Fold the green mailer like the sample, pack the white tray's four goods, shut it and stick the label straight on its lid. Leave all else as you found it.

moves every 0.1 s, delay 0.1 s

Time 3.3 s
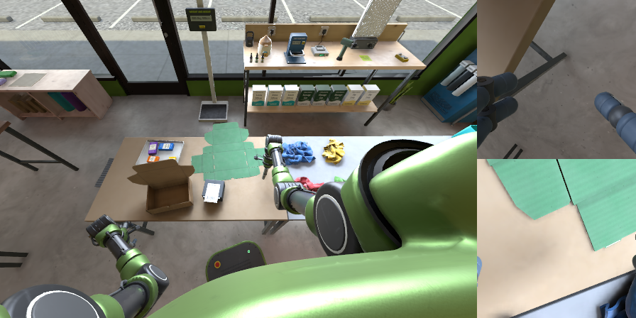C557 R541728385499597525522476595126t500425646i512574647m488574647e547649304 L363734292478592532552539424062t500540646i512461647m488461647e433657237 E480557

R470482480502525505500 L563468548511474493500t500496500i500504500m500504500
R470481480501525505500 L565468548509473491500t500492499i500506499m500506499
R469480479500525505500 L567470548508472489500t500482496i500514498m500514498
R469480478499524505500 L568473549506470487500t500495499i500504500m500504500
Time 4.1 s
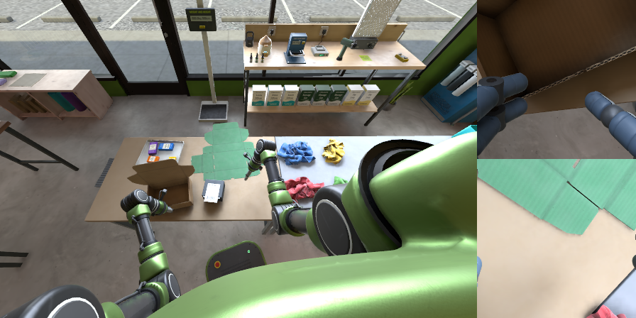C557 R522717374503597525568480571126t500425646i512574647m488574647e545655288 L401719322476592531591532474050t500534646i512467647m488467647e441657234 E480557

R467480478496524508500 L558507546505470485500
R466480478496523508500 L554516544506473485500
R465480477496523509500 L547521539507477487500
R464480476496523510500 L539523533507481489500
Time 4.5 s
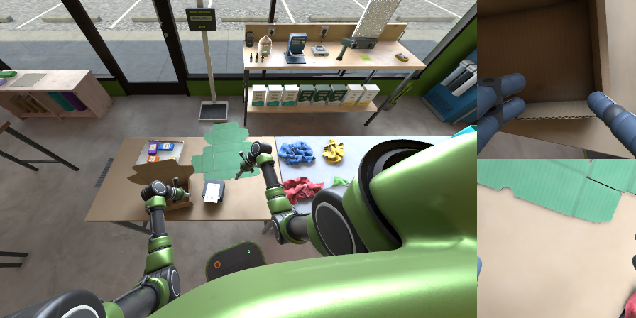C557 R510710366500598519587490548126t500425646i512574647m488574647e545657280 L421722338482594529598516510053t500536646i512466647m488466647e441657238 E480557

R471484480497519508500 L527519523506487492500
R482489487 L515512513
R492495494 L506505506502497498500
hold
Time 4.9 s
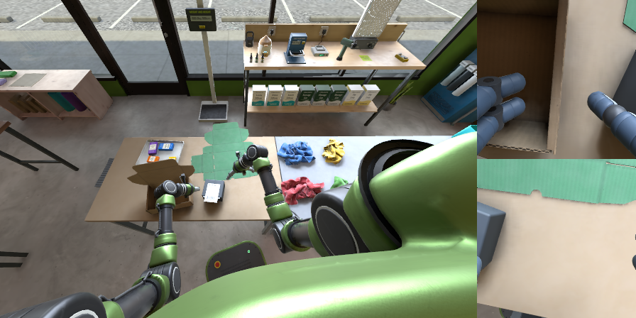C557 R503706361497598517594497534126t500425646i512574647m488574647e545657275 L428727344485594531597509522053t500536646i512466647m488466647e441657241 E480557

hold
R500500499500500501500
hold
hold
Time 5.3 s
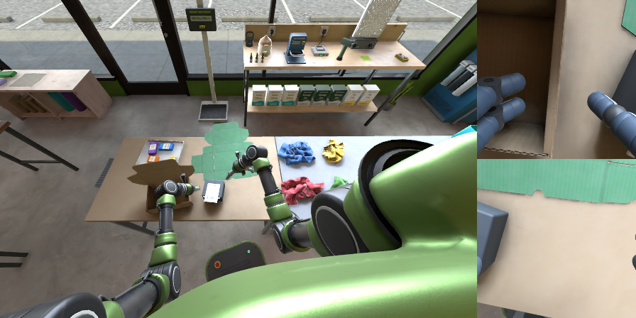C557 R502706361496598517594498533126t500425646i512574647m488574647e545657275 L428727344485594531597509522053t500536646i512466647m488466647e441657241 E480557

R501499499
hold
hold
R500499499 L500499498
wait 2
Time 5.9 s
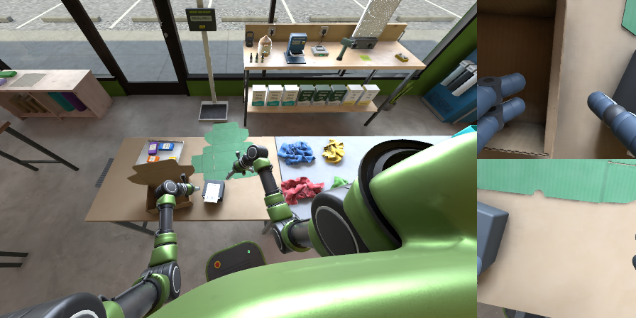C557 R503706361496598517594498533126t500425646i512574647m488574647e545657275 L428727344485594531597509522053t500536646i512466647m488466647e441657241 E480557

hold
L500500499t500499500i500501500m500501500
L499505496t500495500i500505500m500505500
L499511493
L498517491t500495500i500505500m500505500
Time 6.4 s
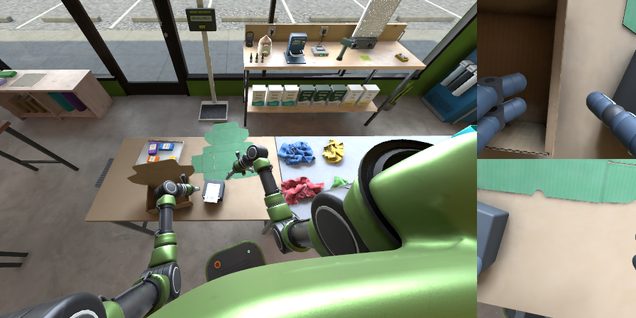C557 R503706361496598517594498533126t500425646i512574647m488574647e545657275 L428728343485594531597509522047t500532646i512469647m488469647e441657240 E480557

L498519492t500494500i500505500m500505500
L499519495t500494500i500505500m500505500
L499517497t500494500i500505500m500505500
L500512499t500494500i500505500m500505500
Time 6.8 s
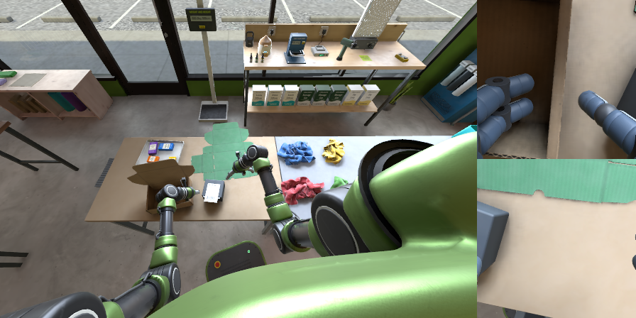C557 R503706361496598517594498533126t500425646i512574647m488574647e545657275 L428734342485594531597509522035t500526646i512474647m488474647e441657240 E480557

Lt500494500i500505500m500505500
Lt500494500i500505500m500505500
Lt500494500i500505500m500505500
Lt500494500i500505500m500505500
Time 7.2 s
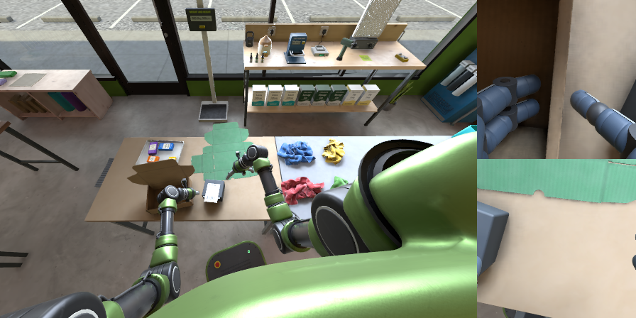C557 R503706361496598517594498533126t500425646i512574647m488574647e545657275 L428736342485594531597509522023t500519646i512480647m488480647e441657240 E480557

Lt500494500i500505500m500505500
Lt500494500i500505500m500505500
Lt500494500i500505500m500505500
Lt500494500i500505500m500505500
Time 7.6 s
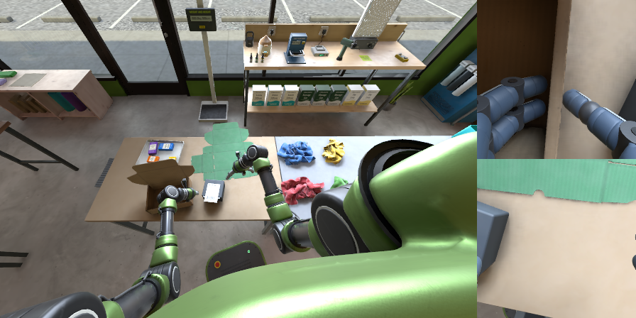C557 R503706361496598517594498533126t500425646i512574647m488574647e545657275 L428736342485594531597509522010t500512646i512485647m488485647e441657240 E480557

Lt500494500i500505500m500505500
Lt500498499i500501500m500501500
Lt500495497i500504498m500504498
Lt500491495i500507497m500507497
Lt500488494i500509496m500509496
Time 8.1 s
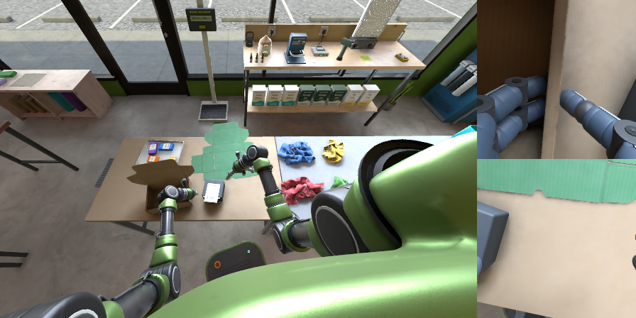C557 R503706361496598517594498533126t500425646i512574647m488574647e545657275 L428736342485594531597509522007t500510646i512486647m488487647e441657240 E480557

Lt500489495m500508497
L500499499
L499499499
L496499498
L491498497
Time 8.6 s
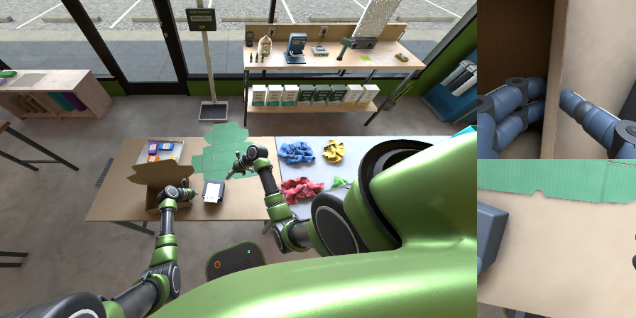C557 R503706361496598517594498533126t500425646i512574647m488574647e545657275 L428736341485594531597509522005t500509645i512487646m488487646e441657240 E480557

L484498496
L477498494
L469499492
L462500490
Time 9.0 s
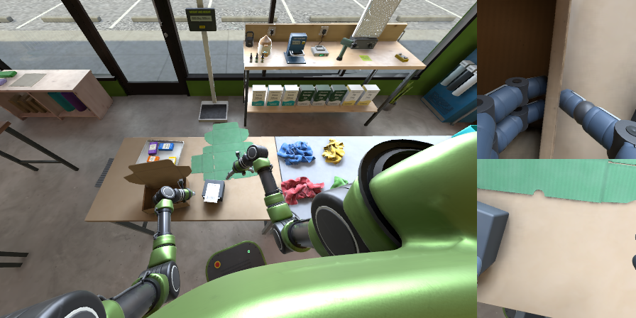C557 R503706361496598517594498533126t500425646i512574647m488574647e545657275 L421736340485594531597508522005t500509645i512487646m488487646e440657241 E480557

L456500489
L451499488
L446499487
L443498487
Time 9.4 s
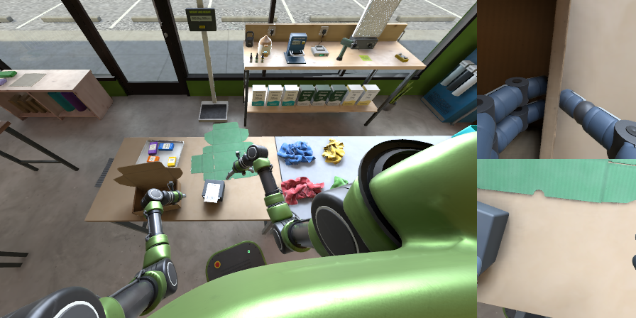C557 R503706361496598517594498533126t500425646i512574647m488574647e546657275 L409736337485594532597508522005t500509645i512487646m488487646e438656242 E480557

L441499485
L440499486
L441499485500500501500
L442499486
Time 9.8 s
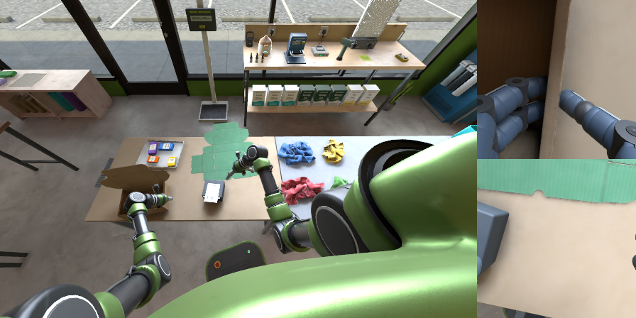C557 R503706361496598517594498533126t500425646i512574647m488574647e546657275 L387736333485594532597508522005t500509645i512487646m488487646e430655247 E480557

L445499486
L449499487
L454499488
L460498490
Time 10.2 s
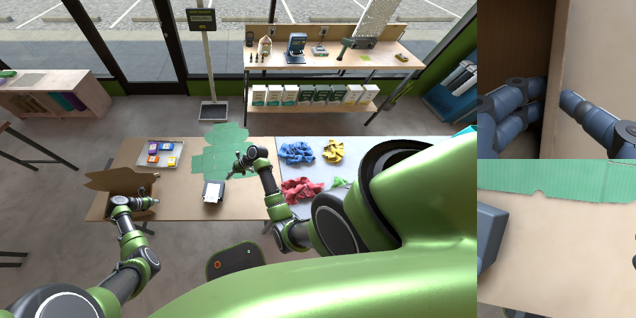C557 R503706361496598517594498533126t500425646i512574647m488574647e546657275 L371736329485594532597509522005t500509645i512487646m488487646e421652251 E480557

L466498492
L474499493
L482500495
L489500496
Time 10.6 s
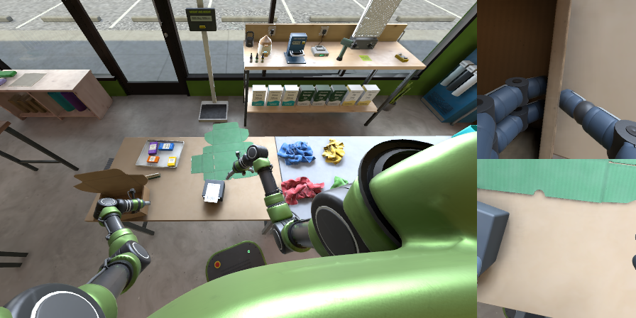C557 R503706361496598517594498533126t500425646i512574647m488574647e546657275 L361736327485594532597509522005t500509645i512487646m488487646e414649254 E480557

hold
hold
hold
hold
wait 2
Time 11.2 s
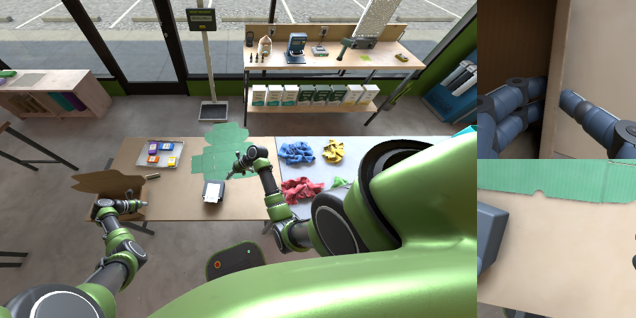C557 R503706361496598517594498533126t500425646i512574647m488574647e546657275 L360736326484594532597509522005t500509645i512487646m488487646e413648254 E480557

L502498500
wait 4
R491500518500487500500 L501499499t500495498i500504498m500505498
R483500534500476499500 Lt500501500i500501500m500501500
R482499537500474500500 Lt500502500i500499500m500498500
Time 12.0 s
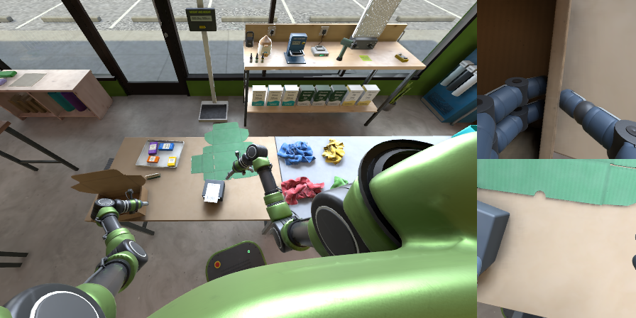C557 R500706366494598517590498543126t500425646i512574647m488574647e544656281 L360736327484594532597509522006t500510645i512487646m488487646e413648255 E480557

R487499526500482500500 L501498500t500503500i500497500m500497500
R494499514500490500500 L501486500t500503500i500496500m500496500
R497498507501494500500 L502473498t500510500i500492500m500492500
R498498504501495500500 L503464497t500517500i500485500m500485500
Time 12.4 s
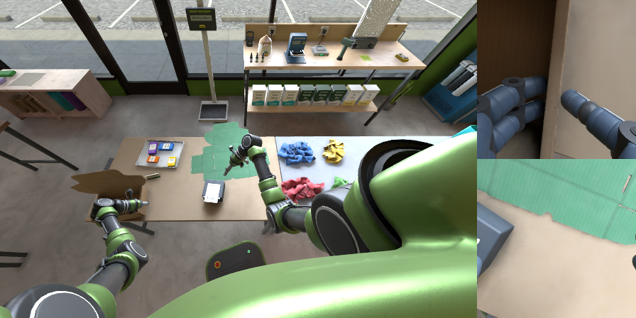C557 R497706372492599515582498557126t500425646i512574647m488574647e541654290 L360733326484594531597509522015t500515645i512483647m488483647e415649252 E480557

R498499505500495500500 L505464497500499500500t500524500i500478500m500478500
R498500506500495500500 L513468497499497499500t500527500i500473500m500473500
R497500507500495500500 L523472497498494499500t500528500i500471500m500472500
R497499507500495500500 L538475494498491498500t500528500i500471500m500471500
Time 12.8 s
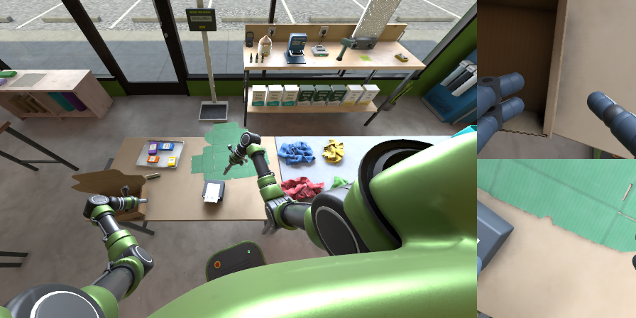C557 R496706374491598515579498562126t500425646i512574647m488574647e540653294 L363723326484594530597509524071t500544646i512456647m488456647e420652250 E480557

R497499505500495500500 L552475491497487497500t500527500i500471500m500471500
R498499505500496500500 L568478488497484496500t500522500i500481500m500483500
R498499505500496500500 L579480487496481496500i500489499m500488499
R498499505500496500500 L586483486497479495500t500507499m500496499
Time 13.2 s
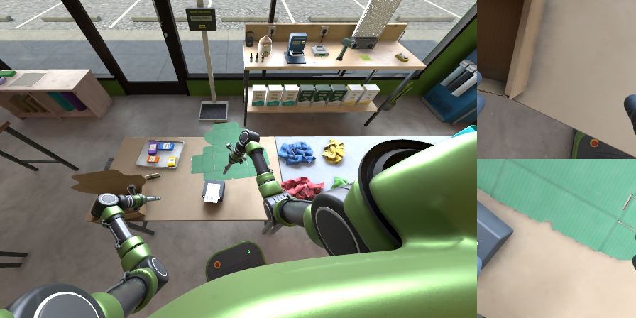C557 R495706376491599515576497565126t500425646i512574647m488574647e539652296 L378716323483595525593507537126t500571646i512428647m488430647e430655242 E480557

R498499506500495500500 L589485487497478494500t500502499
R497499506500495500500 L589484487497478494500
R497499506500495500500 L589483487497478494500
R496500505500495500500 L588481486497479494500
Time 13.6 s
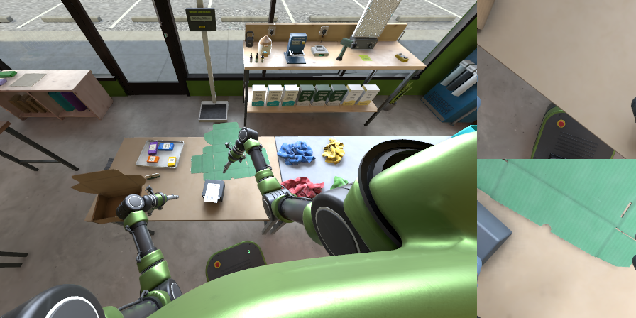C557 R494706378490599514572498569126t500425646i512574647m488574647e537650300 L409711319483597516580504560126t500575645i512427647m488426647e447657224 E480557

R497500505 L584482486497481494500
R498499504501497500500 L561486489498486495500
L535492494
L513497497
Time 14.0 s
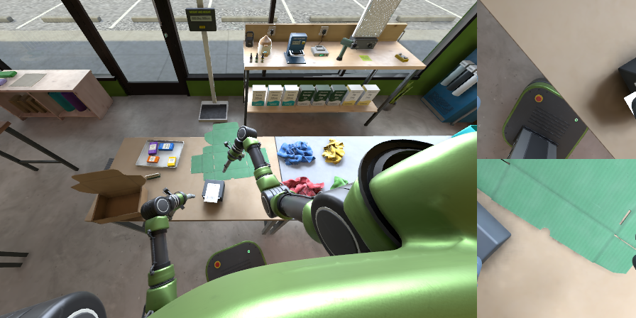C557 R493706380489598514569497572126t500425646i512574647m488574647e536649303 L430706315485598510569503573126t500575645i512426647m488426647e448656213 E480557

hold
hold
R500499499
hold
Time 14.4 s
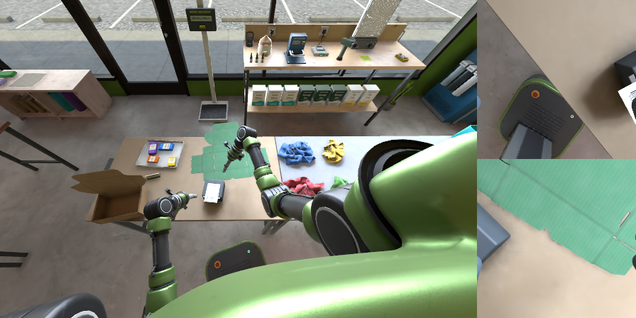C557 R493706380490598514569497572126t500425646i512574647m488574647e537649302 L432706315486598510568502573126t500575645i512426647m488426647e448656212 E480557

hold
R501498497 L499500498
hold
hold
hold
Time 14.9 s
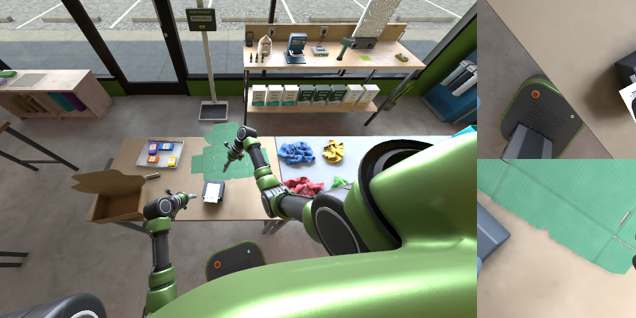C557 R493706380490598514569497572126t500425646i512574647m488574647e537650302 L431706315486598510568502573126t500575645i512426647m488426647e448656212 E480557

hold
B502502497
B507506490
B516513478
B525519466
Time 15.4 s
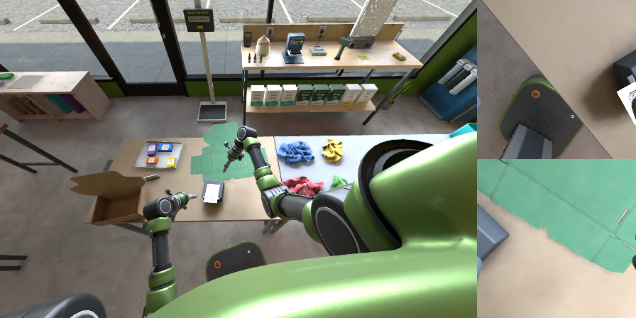C557 R492705380489598514569497572126t500425646i512574647m488574647e536650303 L431706315486598510568502573126t500575645i512426647m488426647e448656212 E480557

L497501502 B533526455
B540531445
B547536437
B552538430
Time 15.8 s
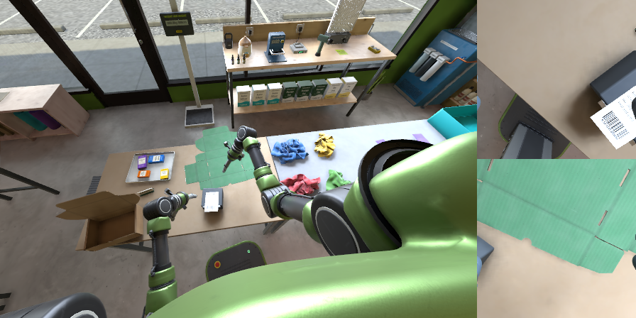C557 R493705380489598514569497572126t500425646i512574647m488574647e536650303 L431706315486598510568502573126t500575645i512426647m488426647e448656213 E480557

R500500500 B555540426
B557541423
B558542423
B557541423
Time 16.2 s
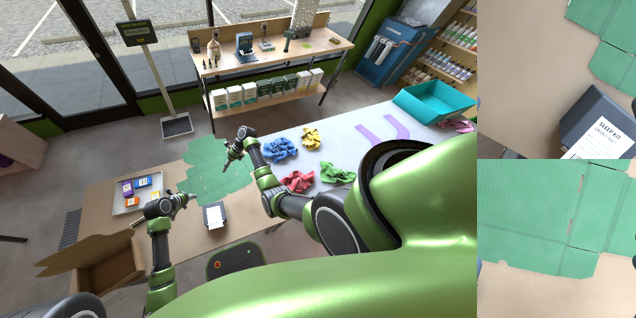C557 R493706380490598514569497572126t500425646i512574647m488574647e537650303 L431706315486598510568502573126t500575645i512426647m488426647e448656213 E480557

B554539427
B550537432
B545534439
B538529447
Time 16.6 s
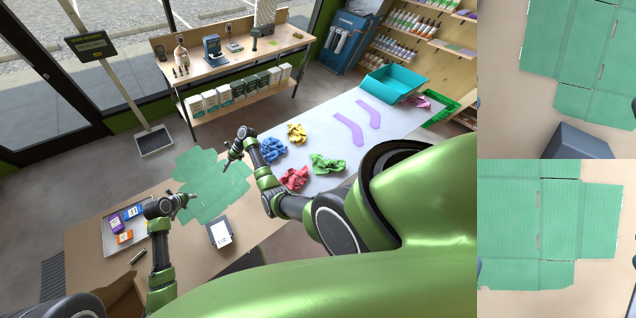C557 R493706380490598514569497572126t500425646i512574647m488574647e538650302 L432706315486598510568502573126t500575645i512426647m488426647e449656212 E480557

B530523458
B522518469
B514512480
hold
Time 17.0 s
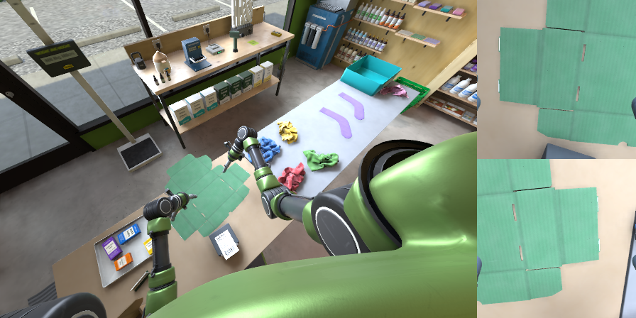C557 R494706379490598514569497572126t500425646i512574647m488574647e538650301 L432706314486598510568502573126t500575645i512426647m488426647e449656211 E480557

hold
hold
hold
hold
